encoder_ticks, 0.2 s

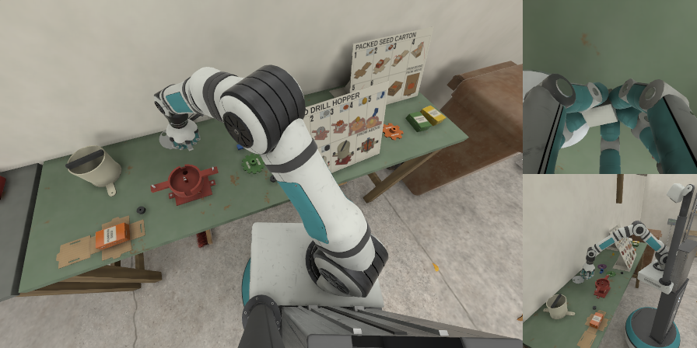R joints -48 39 84 0 44 -127, 504 498 928, 14 15 -98, -99 9 -13, 12, tips 0 -16 146, 11 -3 145, 7 9 145, -9 12 146, -25 -9 147. Torso joints 653. Base. Camera 8 191 1581, 48 1 -88, 2 -100 0
1498,2495,3007,2046,2553,606,12,0,-16,146,11,-3,145,7,9,145,-9,12,146,-25,-9,147,653,0,0,2048

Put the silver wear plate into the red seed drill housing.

1470,2380,3192,2034,2334,741,9,0,6,132,-15,3,126,-11,-11,125,8,-15,123,7,1,125,653,0,0,2048
